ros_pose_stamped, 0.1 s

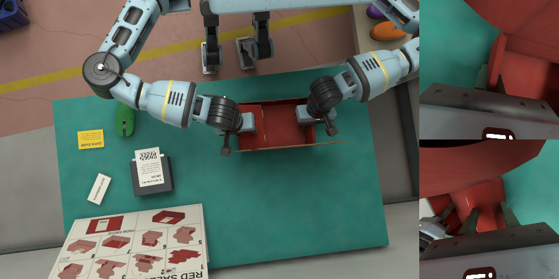R 532 -75 878, 20 38 -90, -4 -92 -40, 50. L 545 137 821, 40 -2 -92, -4 -100 1, 9. Base. Camera 603 -208 1869, -6 2 -100, 13 99 1
right_pose: {position: {x: 0.5320, y: -0.0748, z: 0.8783}, orientation: {x: -0.974, y: 0.038, z: -0.093, w: 0.201}}
right_gripper: {position: 0.0499}
left_pose: {position: {x: 0.5450, y: 0.1370, z: 0.8206}, orientation: {x: 0.979, y: -0.017, z: 0.203, w: 0.006}}
left_gripper: {position: 0.0093}
base: {forward: 0.0000, left: 0.0000, turn_left: 0.000}

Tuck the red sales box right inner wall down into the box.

right_pose: {position: {x: 0.5379, y: -0.0728, z: 0.8682}, orientation: {x: -0.981, y: 0.040, z: -0.140, w: 0.132}}
right_gripper: {position: 0.0405}
left_pose: {position: {x: 0.5478, y: 0.1403, z: 0.8044}, orientation: {x: 0.975, y: -0.016, z: 0.222, w: 0.005}}
left_gripper: {position: 0.0065}
